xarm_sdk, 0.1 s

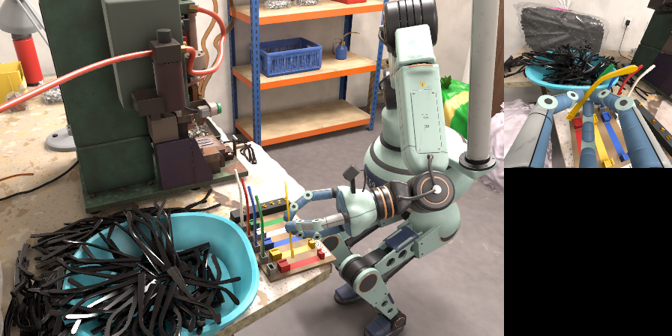R 529 354 107, 93 -31 -18, -36 -86 -37, 9, tips 0 -16 148, 9 6 146, -9 6 147. Base. Camera 847 926 593, -34 -80 -49, -92 40 -3
arm.set_servo_cartesian([529.1, 353.7, 107.2, -116.6, -65.8, -83.9])
arm.set_gripper_position(55)
arm.move_thumb(0.0, -15.8, 147.7)
arm.move_index(9.2, 6.0, 146.3)
arm.move_middle(-9.3, 5.9, 147.2)
base.move(0.0, 0.0, 0.0)

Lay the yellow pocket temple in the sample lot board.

arm.set_servo_cartesian([517.7, 349.0, 107.4, -117.1, -52.7, -97.2])
arm.set_gripper_position(39)
arm.move_thumb(0.0, -13.4, 146.9)
arm.move_index(9.5, 4.4, 146.0)
arm.move_middle(-9.5, 4.3, 146.9)
base.move(-0.1, 0.0, 0.0)
